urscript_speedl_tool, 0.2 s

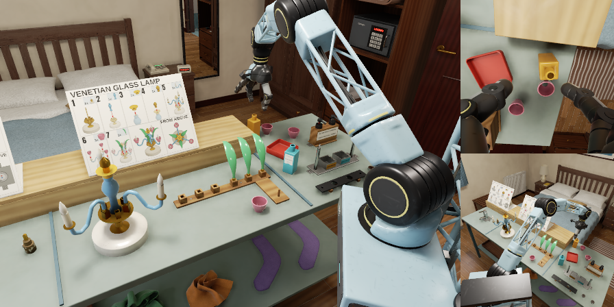R 128 596 1366, -1 100 2, -53 -2 85, 71, tips 0 -48 176, 30 125 157, 0 46 178, -30 122 159. Base. Camera 1651, 1 54 84, 100 -1 0

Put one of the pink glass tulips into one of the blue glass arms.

speedl(in_tool([-0.222, 0.078, 0.155, 0.03, -0.02, 0.02]), a=5)
rq_move(135)
set_thumb([0.000, 0.000, 0.000])
set_index([0.000, 0.000, 0.000])
set_middle([0.000, 0.000, 0.000])
set_ring([0.000, 0.000, 0.000])
set_base([0.000, 0.000, 0.00])
